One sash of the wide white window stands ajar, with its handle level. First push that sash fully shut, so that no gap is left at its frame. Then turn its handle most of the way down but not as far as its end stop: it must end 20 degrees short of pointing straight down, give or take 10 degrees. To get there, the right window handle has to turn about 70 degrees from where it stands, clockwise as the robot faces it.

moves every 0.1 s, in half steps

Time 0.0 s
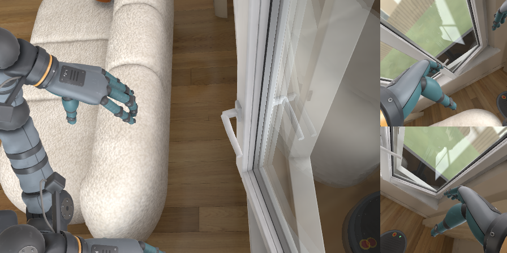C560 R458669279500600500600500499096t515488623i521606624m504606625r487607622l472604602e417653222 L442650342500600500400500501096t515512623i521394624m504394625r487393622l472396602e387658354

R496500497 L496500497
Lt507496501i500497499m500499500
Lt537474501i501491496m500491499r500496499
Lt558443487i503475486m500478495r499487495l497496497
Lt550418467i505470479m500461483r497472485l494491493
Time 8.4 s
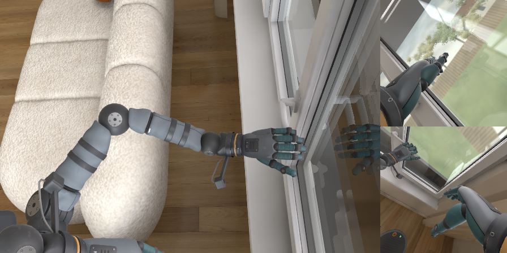C560 R457668279500600500600500499096t515488623i521606624m504606625r487607622l472604602e417653222 L545721351592539504462585537000t564404580i523420605m505416611r487422606l469432591e433699370

Ll500500499
Ll499500500
L504512498499500503500l500500501
hold
L502514499
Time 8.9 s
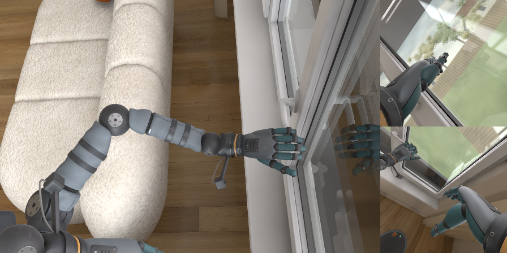C560 R458669279500600500600500499096t515488623i521606624m504606625r487607622l472604602e417653222 L546721351592538504463585537000t564404580i523420605m505416611r487422606l468431591e433699369

L501520502506498508500
L499530507514498511500
L497542513522498513500r500502500
L498552519529498517500
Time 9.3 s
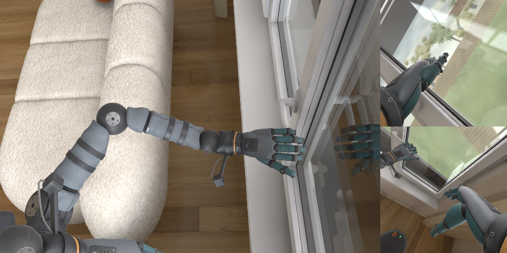C560 R457668278500600500600500499096t515488623i521606624m504606625r487607622l472604602e417653222 L545723352590542510459578546000t564404580i523420605m505415611r486420606l468431591e432697370

L496562524532498520500m499501501
L496564529532498520500
L498564532532498520500r502505501
L497562535533498521500m500503500
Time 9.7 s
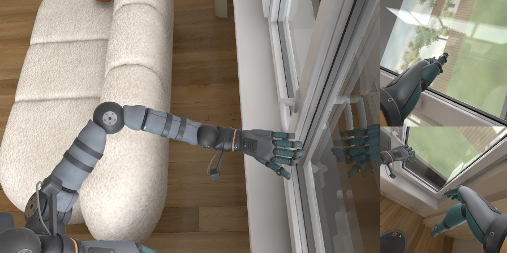C560 R457668278500600500600500499096t515488623i521606624m504606625r487607622l472604602e417653222 L543729357586547521451561563000t564404580i523420605m505414612r486420606l468431591e431695370

L496562540531496522500
L497560544531496522500r502506500
L496556549533494521500
L496552554533492521500r502507500
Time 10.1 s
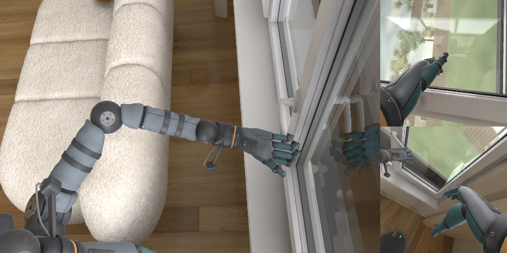C560 R457668277500600500600500499096t515488623i521606624m504606625r487607622l472604602e417653222 L541734363580550534445539574000t564404580i523420605m505415612r486420606l468431591e430693369

L495552556531492522500m499503499
L494548559531490522500r502507499l500500499
L492544564531488522500
L492540564530488521500
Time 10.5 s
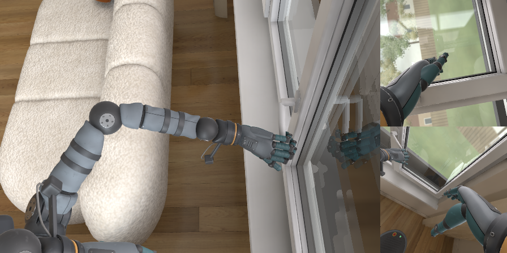C560 R457668277500600500600500499096t515488623i521606624m504606625r487607622l472604602e417653223 L539738370573548549439513578000t564404580i523420605m505416610r487421605l468431590e431690367

L492534564531486518500r502506500
L490528565531484518500
L488524566530484519500l500500501
L488518566529484517500m499501501e524482459
